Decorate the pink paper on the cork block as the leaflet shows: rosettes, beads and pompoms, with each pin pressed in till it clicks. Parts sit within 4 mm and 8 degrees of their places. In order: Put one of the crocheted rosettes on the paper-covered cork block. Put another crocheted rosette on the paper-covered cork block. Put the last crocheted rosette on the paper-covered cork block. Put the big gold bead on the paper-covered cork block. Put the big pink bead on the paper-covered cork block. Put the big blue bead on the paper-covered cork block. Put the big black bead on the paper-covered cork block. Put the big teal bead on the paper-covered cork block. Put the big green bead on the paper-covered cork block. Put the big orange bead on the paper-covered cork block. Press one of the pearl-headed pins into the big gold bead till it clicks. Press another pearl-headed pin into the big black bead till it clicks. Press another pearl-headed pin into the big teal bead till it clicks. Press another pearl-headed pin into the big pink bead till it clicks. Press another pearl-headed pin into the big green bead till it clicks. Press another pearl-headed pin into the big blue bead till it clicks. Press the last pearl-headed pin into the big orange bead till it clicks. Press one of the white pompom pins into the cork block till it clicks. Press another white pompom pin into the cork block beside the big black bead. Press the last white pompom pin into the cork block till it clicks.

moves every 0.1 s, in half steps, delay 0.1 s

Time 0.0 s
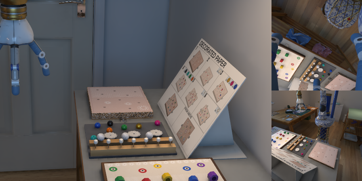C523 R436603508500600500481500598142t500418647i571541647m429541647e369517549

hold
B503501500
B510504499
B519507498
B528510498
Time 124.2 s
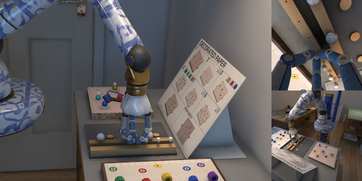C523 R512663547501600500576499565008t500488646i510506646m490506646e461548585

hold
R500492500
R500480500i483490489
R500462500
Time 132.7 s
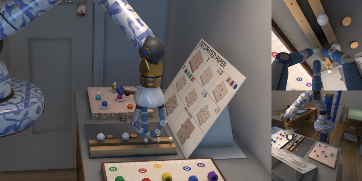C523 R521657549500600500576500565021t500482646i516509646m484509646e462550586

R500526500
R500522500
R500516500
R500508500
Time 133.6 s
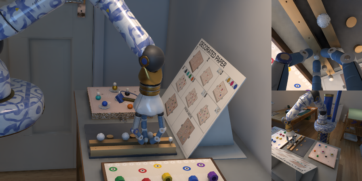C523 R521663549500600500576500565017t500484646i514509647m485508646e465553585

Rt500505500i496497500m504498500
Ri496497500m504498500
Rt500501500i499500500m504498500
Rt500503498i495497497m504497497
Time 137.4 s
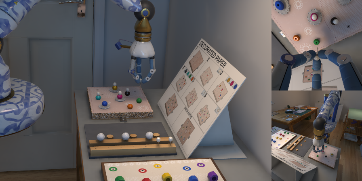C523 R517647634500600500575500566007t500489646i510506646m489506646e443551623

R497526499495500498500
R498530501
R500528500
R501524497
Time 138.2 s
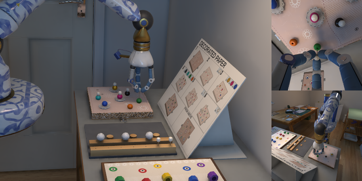C523 R517657633501600498575501566007t500489646i510506646m489506646e445555625

R500524500
R500530500
R500532500
R500534500
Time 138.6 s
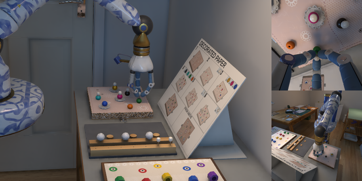C523 R517661634501600498575501566007t500489646i510506646m489506646e447557626

R499524498
R499516498
hold
hold
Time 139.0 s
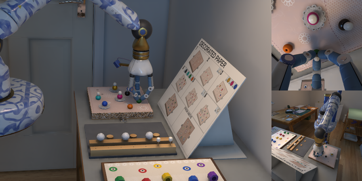C523 R517664634502600498575500566006t500489645i510505645m490506645e448558626

R499508498
R499500498t500510495i487492492m513493492
Rt500503499i495497498m505497498
Rt500499500i501500500m500499500
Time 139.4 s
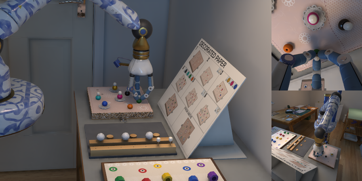C523 R517664634501600498575501566007t500489646i510506646m489506645e447558626

Rt500499500i501500500m499500500
Rt500498499i501500499m499501499
hold
hold
R500498500
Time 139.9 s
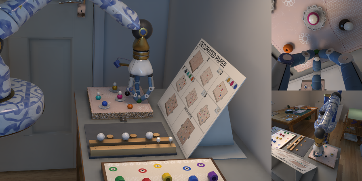C523 R517664634501600498575501566012t500486645i512507645m487507645e447558626

R500496500t500498500i502501500m498501500
R500484500
R501472497e489488501
R502462495t500498501i502501501m499500501
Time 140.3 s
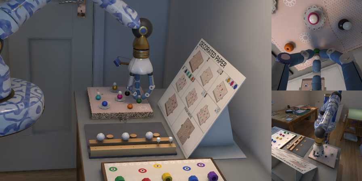C523 R517662634501600498575501566015t500485645i513507645m486508645e447557626

R502458487t500498501i502501501m499500501
R507466458t500498501i502501501m499501501
R510476426t500498501
R514488404
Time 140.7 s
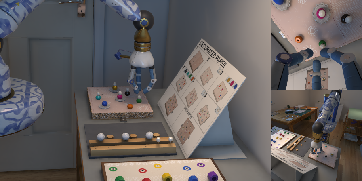C523 R518655627501600498575501566018t500483646i515508646m485509646e445553624

R516494394i501501500e522486456
R517498389503500501500e526492455
R516498387
R516500387
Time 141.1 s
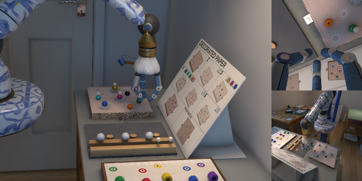C523 R521654605501600499575500566020t500482647i516509646m485509646e450550614

R517500389
R517500389
R518500386500500500500
R518500386e532512446
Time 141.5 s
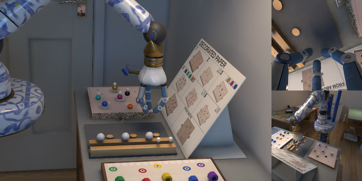C523 R525654581501600499575500566020t500482647i516509646m485509646e456549603

R516502389e532518449
R515504397500500500500e531520447
R514508408
R511512433
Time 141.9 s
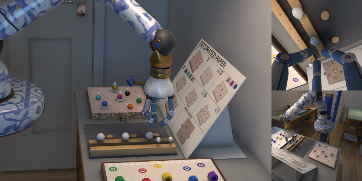C523 R529654558500600500575500566020t500482647i516509646m485509646e463552591

R506514460
R502508483
hold
hold
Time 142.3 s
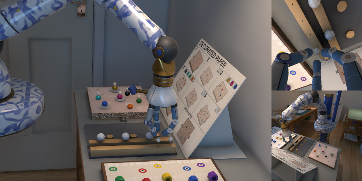C523 R530657550500600500575500566020t500482647i516509646m485509646e466555585

hold
R500500500
R500502500
R500506500
R500512500
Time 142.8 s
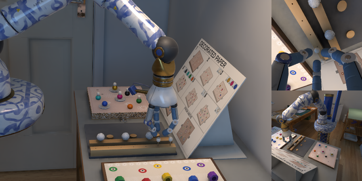C523 R530657550500600500575500566020t500482647i516509646m485509646e466555585

R500522500
R500526500
R500524500
R500516500
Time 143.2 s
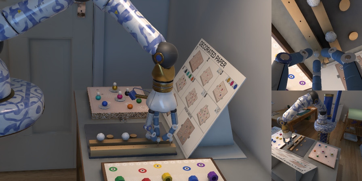C523 R530661551500600500575500566020t500482647i516509646m485509646e468557584

R500508500
hold
hold
Rt500503500i498499500m501499500
R500500500t500505500i496498500m503498500
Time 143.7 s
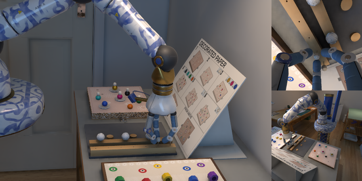C523 R530663551500600500575500566020t500482647i516509646m485509646e468558584

Rt500505500
Rt500505500i496498500m503498500
Rt500505500i496498500m503498500
Rt500505500i496498500m503498500
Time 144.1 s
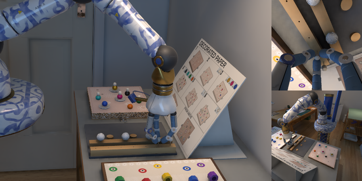C523 R530663551500600500575500566011t500487647i512507647m488507646e468558584

Rt500503499i497498499m502498499
Rt500508495i490494494m510494494
Rt500513492i484490489m516490489
Rt500515491i482489487m518490488
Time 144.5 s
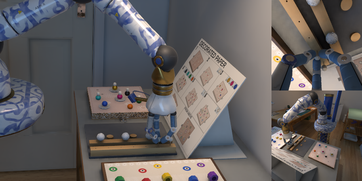C523 R530663551500600500575500566008t500489647i511507646m489507646e468558584

Rt500514492
Ri483490489
R500498500
R500486500
R500470500
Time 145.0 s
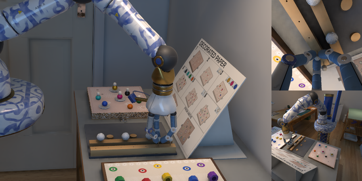C523 R530663551500600500575500566007t500490646i510506646m489506646e468558584

R498448501
R497434504e479470507
R487438518e473466517
R475454538501498502500e467462527
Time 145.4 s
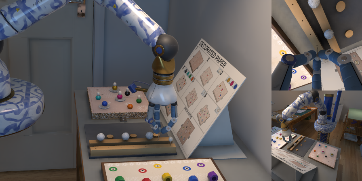C523 R530653551501600500575500566007t500490646i510506646m489506646e465553585

R459474563e460460540
R447490583e453460548
R441498593e448460551
R441500593e446464547
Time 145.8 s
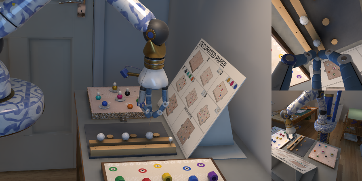C523 R522647563501600500574500567007t500490646i510506646m489506646e456545593

R441500593e446468543
R442500595e446472538
R442500595e445474536
R441500593e445478534
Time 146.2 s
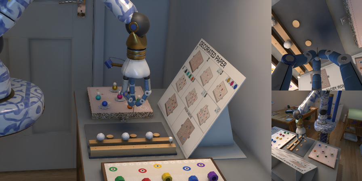C523 R510647583501600500575500567007t500490646i510506646m489506646e444538602

R441500593e446480531
R441500593e447482528
R444500587e452486526
R451502578e458492523
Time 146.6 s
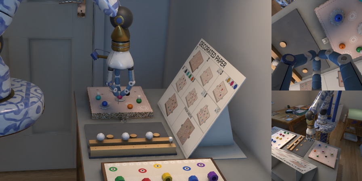C523 R497647603501600500575500567007t500490646i510506646m489506646e433533609

R466508555
R479512532
R491508514
hold
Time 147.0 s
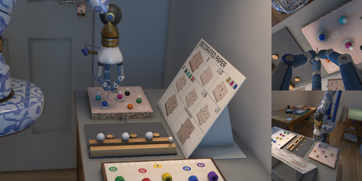C523 R489648615500600500575500567007t500490646i510506646m489506646e427532613

hold
hold
R493500508500500496500
R486502517499500494500
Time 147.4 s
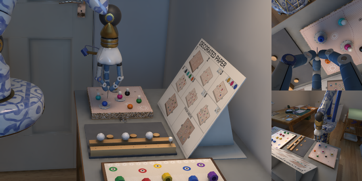C523 R489649616500600500575500567007t500490646i510506646m489506646e427533613

R484508520498500492500
R488516516498500492500
R494520510498500496500
R497518504
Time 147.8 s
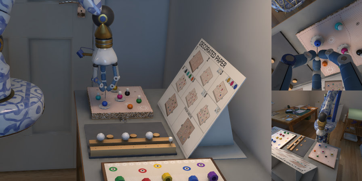C523 R486651619506600499575496567007t500490646i510506646m489506646e423532614

R500518500
R500518500
R500520500
R500520500
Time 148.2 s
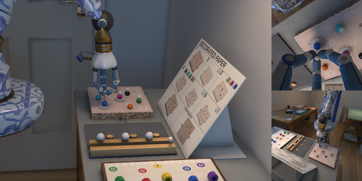C523 R486655620506600498575497566007t500490646i510506646m489506646e425534616

R500520500
R500522500
R500526500
R499528498
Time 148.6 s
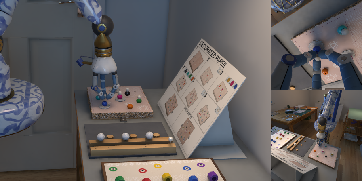C523 R486659620506600498575497566007t500490646i510506646m489506645e427536617

R500532500
R500530500
hold
R500516500
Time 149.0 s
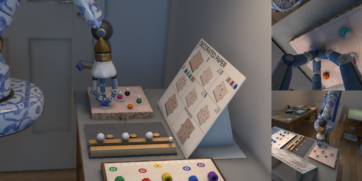C523 R485663620506600499575497566006t500491645i510506645m489506645e430537618

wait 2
R502508499
R502500499t500510495i487492493m513492493
Rt500503499i495497498m505497498
R500502500t500500499i500500499m499500500
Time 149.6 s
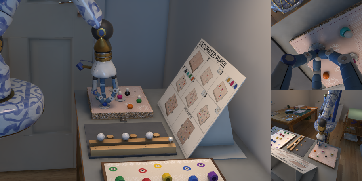C523 R486662620506600499575497566007t500490646i510506646m489506645e430537618

Rt500499500i501501500m499501500
Rt500499499m499501499
hold
R500498500t500498500i501501500m499501500
R500488500t500497500i502501499m498501500
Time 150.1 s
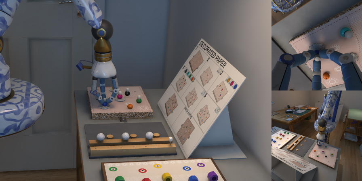C523 R485663620506600498575497566011t500488645i512507646m487508645e430537618

R502476499i502502499
R501464497t500497500i501501500e479486495
R505458493t500497501i502501501m499500501
R519466476t500497501m499500501
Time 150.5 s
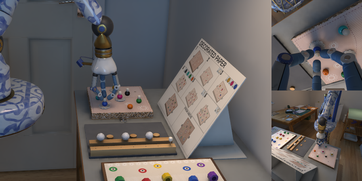C523 R486658619506600499575497566016t500485645i514509645m486508645e427535617

R536476453
R554486435501500502500i501500501m499501501
R562494421
R567498417501500502500t500499500
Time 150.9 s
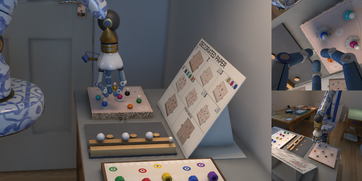C523 R493652611505600499575497566019t500482646i515509646m485509646e430534612

R567500417e557522476
R567500417501500502500e557526476
R567500417
R566500415
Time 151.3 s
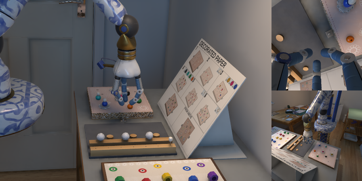C523 R507652593503600500575498567021t500481646i516509647m484509647e442538607

R566500415498500501500
R565502418
R567502417500500500500
R565502418
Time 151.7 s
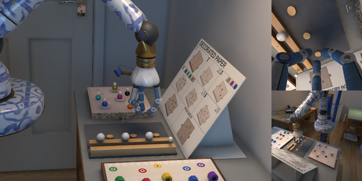C523 R521653576502600499575499567021t500481646i516509647m484509647e455545598

R564502420501498502500e552550454
R560508425e551556455
R553512433500500500500
R536516453
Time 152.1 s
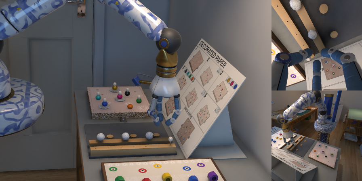C523 R534654559500600500574500567021t500481646i516509647m484509647e466556588

R520516473
R509510491
hold
R500500500
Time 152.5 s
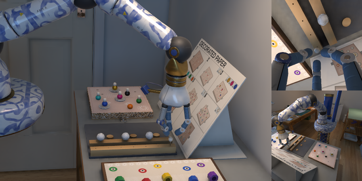C523 R540657552500600500574500567021t500481646i516509647m484509647e471562582

hold
hold
R500506500
R498512501
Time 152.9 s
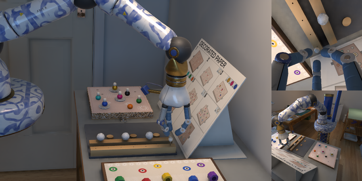C523 R540657552500600500574500567021t500481646i516509647m484509647e471562583

R498522501
R500526500
R500522500
R500516500
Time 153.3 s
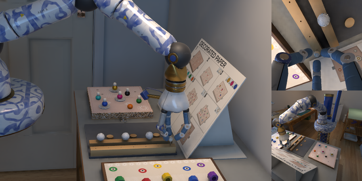C523 R539661552500600500574500567021t500481646i516509647m484509647e472564582

R500508500
R500504500
hold
Rt500504500i496497500m504497500
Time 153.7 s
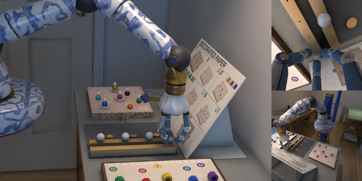C523 R540663552500600500574500567021t500481646i516509647m484509647e472565582

hold
Rt500504500i496497500m505497500
Rt500504500i495498500m505497500
Rt500504500i495498500m505497500
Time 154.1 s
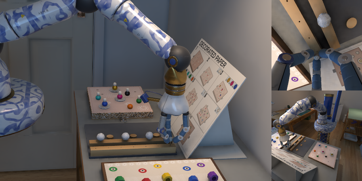C523 R540663552500600500574500567012t500485646i512506647m488507647e472565582

Rt500501500i499500499m502499499
Rt500505497i492495495m508495495
Rt500510494i485491490m515491490
Rt500515492i481489487m520489487
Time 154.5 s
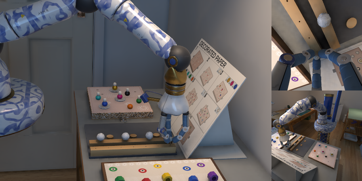C523 R540663552500600500574500567009t500487646i511506647m490506647e472565582

hold
Rt500513493m518490488
hold
R500492500
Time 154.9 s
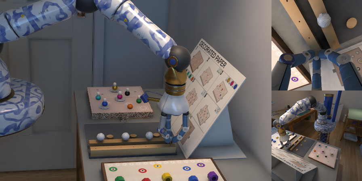C523 R540663552500600500574500567007t500488646i510505646m490505646e472565582

R500480500
R500462500
R500442500
R496436509
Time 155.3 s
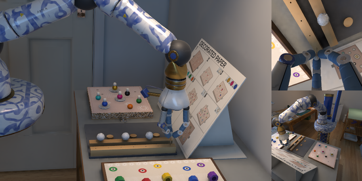C523 R540658552501600500574500567007t500488646i510505646m490505646e471563582

R488442524
R476460549e472466537
R465480573e467464552
R459494592e462464557
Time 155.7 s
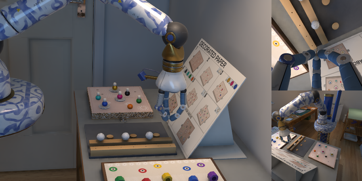C523 R536647559501600500574499567007t500488646i510505646m490505646e466555586

R457498598e460466556
R456500596e459472554
R454500597e458476550
R455500599e458478548
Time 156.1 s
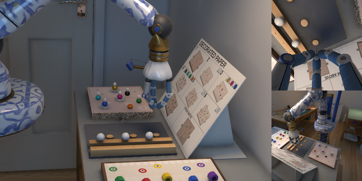C523 R527647580501600500574499567007t500488646i510505646m490505646e457548598

R455500599e458480545
R457500598e459484542
R457500598e458486541
R459500592e461490537
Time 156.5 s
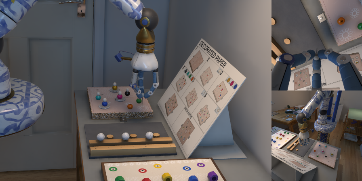C523 R517647601501600500574499567007t500488646i510505646m490505646e448543608

R460500587t500513493i483491489m518489488e463492533
R468500572e471496527
R478502548
R488502524
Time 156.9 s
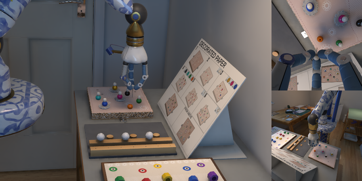C523 R510647618501600500574500567007t500488646i510505646m490505646e440542615

R496500509
hold
hold
hold
R500512500498500501500
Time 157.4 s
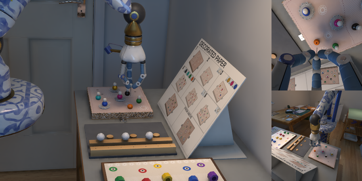C523 R509647620501600500574500567007t500488646i510505646m490505646e439542616

R498524501496500500500
R501530502
R500528500
R500526500
